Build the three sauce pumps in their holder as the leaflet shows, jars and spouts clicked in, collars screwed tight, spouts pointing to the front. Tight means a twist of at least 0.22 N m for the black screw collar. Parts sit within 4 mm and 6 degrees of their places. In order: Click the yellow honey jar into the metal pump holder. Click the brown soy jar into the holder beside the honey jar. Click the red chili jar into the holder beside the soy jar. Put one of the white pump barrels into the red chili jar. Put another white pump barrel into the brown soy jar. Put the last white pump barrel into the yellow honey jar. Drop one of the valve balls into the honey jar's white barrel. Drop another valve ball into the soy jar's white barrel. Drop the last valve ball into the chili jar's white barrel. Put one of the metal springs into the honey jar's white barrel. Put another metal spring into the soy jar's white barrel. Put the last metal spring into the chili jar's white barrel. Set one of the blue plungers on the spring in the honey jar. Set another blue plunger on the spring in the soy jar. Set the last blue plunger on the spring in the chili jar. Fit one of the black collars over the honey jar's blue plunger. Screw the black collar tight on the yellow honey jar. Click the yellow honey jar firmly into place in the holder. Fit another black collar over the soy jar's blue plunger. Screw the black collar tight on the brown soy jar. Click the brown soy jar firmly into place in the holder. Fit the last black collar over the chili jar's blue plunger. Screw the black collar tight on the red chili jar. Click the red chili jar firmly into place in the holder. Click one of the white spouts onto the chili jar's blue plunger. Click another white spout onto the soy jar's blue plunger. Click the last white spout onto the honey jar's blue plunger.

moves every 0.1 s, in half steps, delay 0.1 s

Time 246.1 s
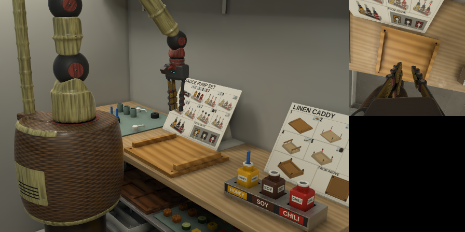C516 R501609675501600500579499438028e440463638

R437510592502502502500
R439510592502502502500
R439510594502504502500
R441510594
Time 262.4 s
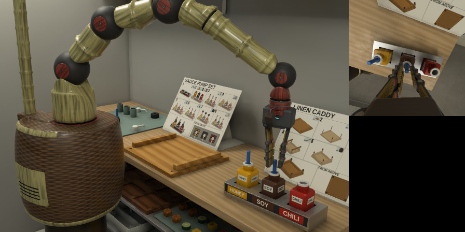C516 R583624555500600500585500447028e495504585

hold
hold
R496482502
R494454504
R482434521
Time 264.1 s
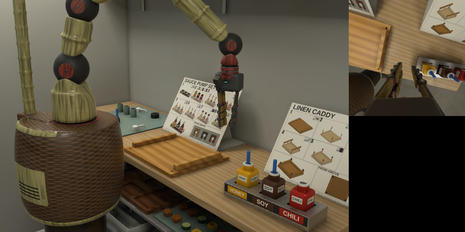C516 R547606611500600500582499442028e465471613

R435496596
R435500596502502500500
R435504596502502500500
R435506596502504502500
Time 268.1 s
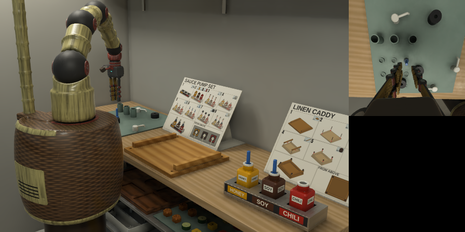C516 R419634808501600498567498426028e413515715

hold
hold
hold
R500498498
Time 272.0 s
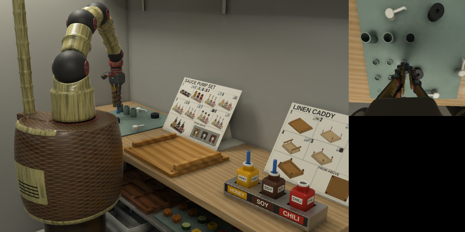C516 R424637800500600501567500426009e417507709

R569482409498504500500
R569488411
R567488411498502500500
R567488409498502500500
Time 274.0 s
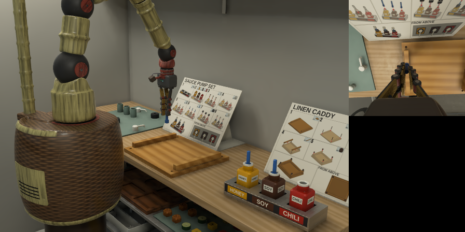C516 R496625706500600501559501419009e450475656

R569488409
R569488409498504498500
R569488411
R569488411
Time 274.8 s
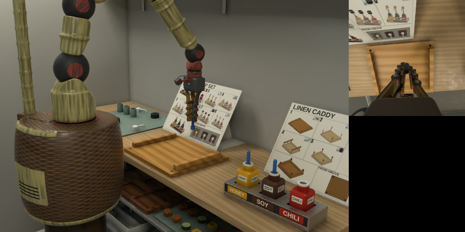C516 R526621668499600501556501417009e462475638

R567486411498504498500
R567486411
R569488411
R568486413498502498500
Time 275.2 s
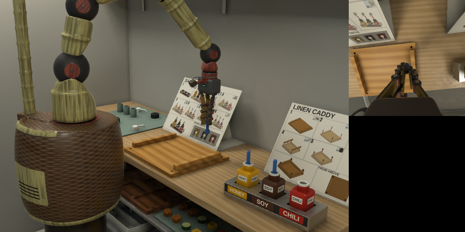C516 R540619649499600501554501416009e469476629

R567488411498504498500
R565486410
R563486408498502498500
R559486406498504500500
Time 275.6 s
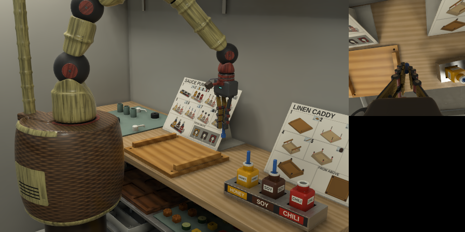C516 R554617630500600501553501415009e476480621

R555488402
R551488401498502498500
R547488399498502498500
R545484399498504498500
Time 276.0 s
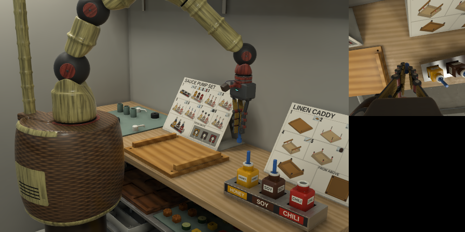C516 R566615610499600501551501414009e482484611

R543486399
R543486399498502498500
R543488399498504498500
R545488399
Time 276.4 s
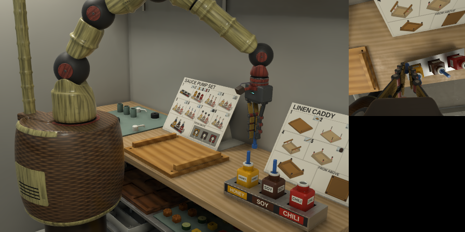C516 R576613588500600501549501413009e488490601

R545488399498502500500
R545486399498502500500
R543486399500504498500
R541488399
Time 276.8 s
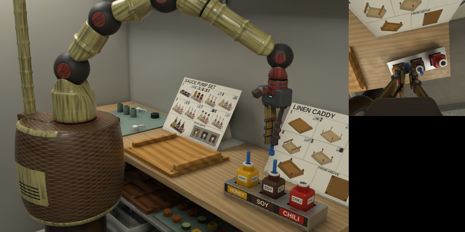C516 R587611567499600501547501412009e495500590

R541488399498502498500
R543488401498502500500
R541496407498504500500
R536512418
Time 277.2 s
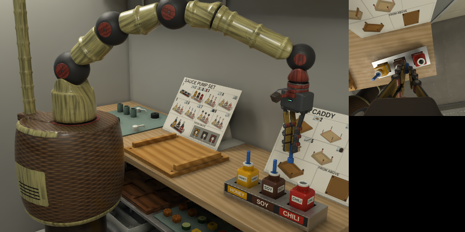C516 R596609545499600501546501411009e502515579

R524530444
R508540474
R498534498
hold
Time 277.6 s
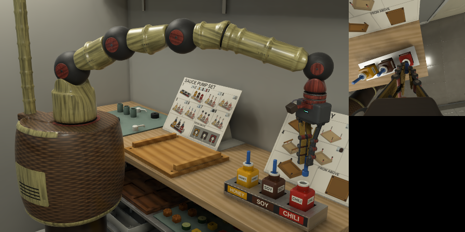C516 R601616535499600501545501410009e505527575

R494500504
hold
hold
R498496500500500498500
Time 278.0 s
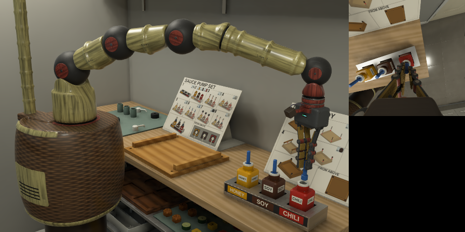C516 R601617535499600500545500410009e505527575

R496496500
R494502500
R494508500502498500500
R496508500502486502500
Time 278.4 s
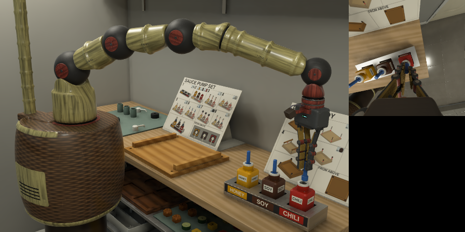C516 R601618535500600500545500411009e505527574

R496504500500470500500
R496500502500462500500
R494498502500462500500
R494498502500462500500
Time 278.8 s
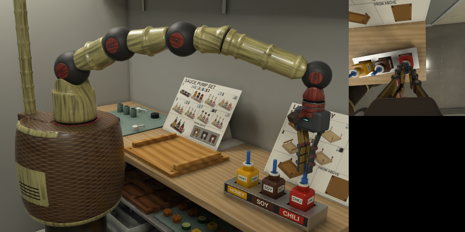C516 R601620535499600501563501422009e506529574

R494500502500462500500
R496500500500464500500
R496502500500466498500
R496500500500478498500
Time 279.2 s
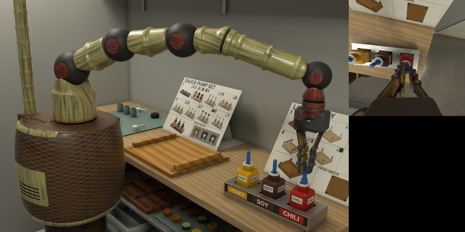C516 R601620535499600500581501442009e506529574

R494500502500492500500
hold
R496498500
R496498500
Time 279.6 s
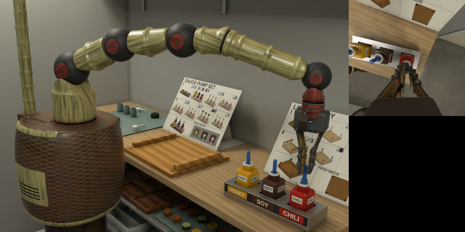C516 R601621535499600500585501447009e506529574

R496504500
R496510500
R496516500
R496520500
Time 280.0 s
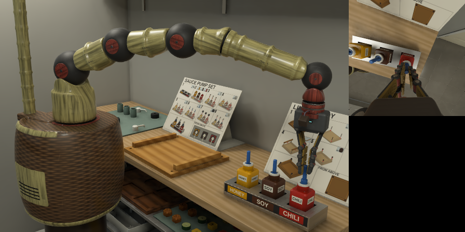C516 R601622535499600500585501447009e507531574

hold
R496494500
hold
hold
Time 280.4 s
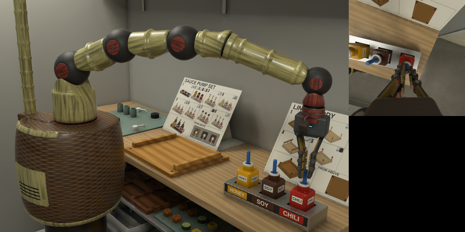C516 R601624535499600500585501447009e507531574

hold
R494496500
R492494501
R490494501
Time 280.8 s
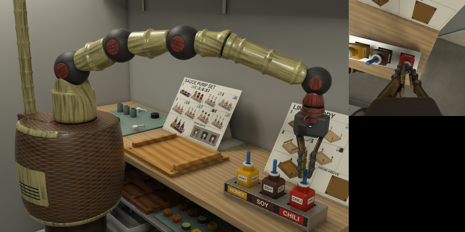C516 R601624535499600500585501447009e506530574

hold
hold
hold
hold
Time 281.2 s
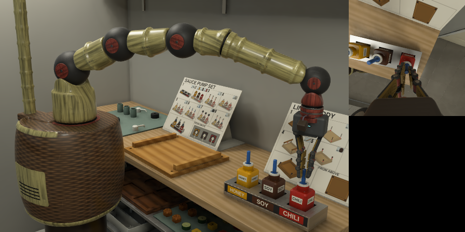C516 R600624535499600500585501447009e506530574

R494496502500500500540
R494496502500500500540
R496496502500500500540
R496496500500500500540
R496496500500500500540
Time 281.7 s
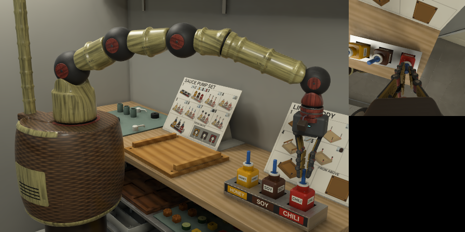C516 R600624536499600500585501447015e506530574

R494494500500500500540
R494494502500500498538
hold
R496496500
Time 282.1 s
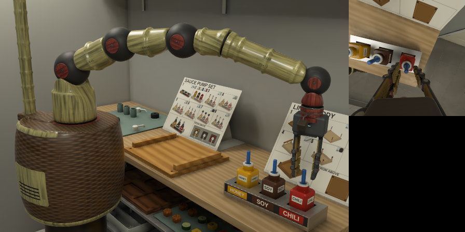C516 R600624536499600500585501447049e506529575

hold
hold
hold
R494480502
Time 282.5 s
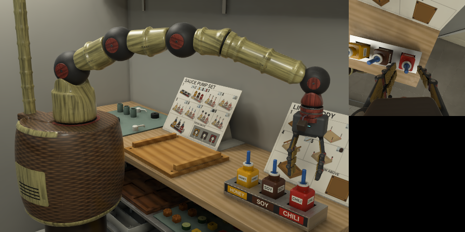C516 R600624535499600500585501447065e506529574

R492452505
R480434523
R460434549500504500500
R443448574500506502500
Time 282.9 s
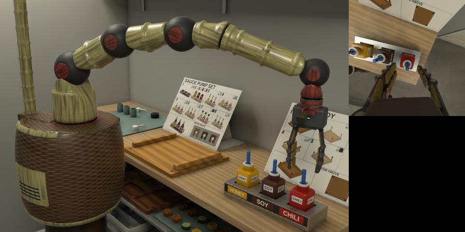C516 R598615539500600500585500447065e502516578

R434466587500508502500
R431484593500508502500
R431490591502508500500
R431490591502506500500
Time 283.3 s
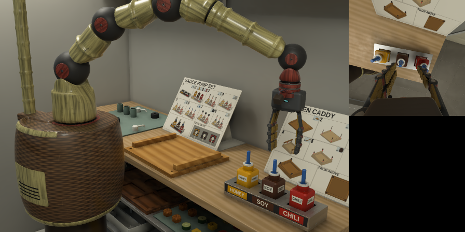C516 R585609557500600499582500442065e491496589

R429490589502508502500
R429488591502508502500
R431488593502508502500
R431488593502506502500
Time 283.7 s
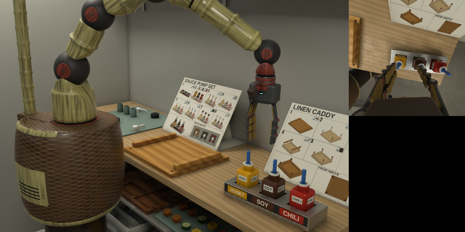C516 R571608577500600500578500438065e481484599

R431490593502506502500
R431494591502508502500
R431496591500508502500
R431502591500508500500
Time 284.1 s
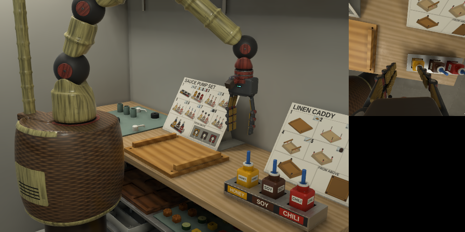C516 R557607596500600500575500434065e471475608

R433504593502508500500
R431508591502508502500
R431510591502506502500
R431512591502506502500
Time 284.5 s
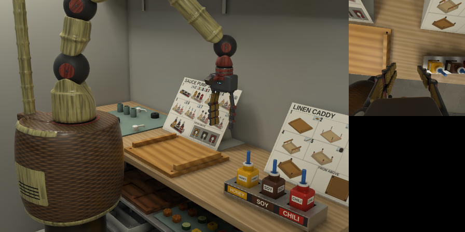C516 R543609616500600499571500429065e462471617

R433512591502508500500
R433512591502508500500
R431512591502508500500
R431512591502506502500
